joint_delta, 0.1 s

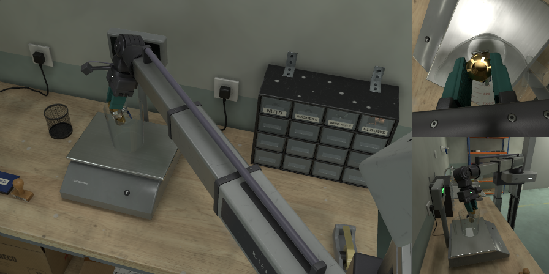R joints 46 211 211 20 -89 -85, 666 -556 278, 26 22 -94, 63 -78 0, 26. Torso joints 860. Base. Camera 128 422 1166, 19 -70 -69, -96 -27 2

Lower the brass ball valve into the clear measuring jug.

R500500500500500500475 T472 B500500500
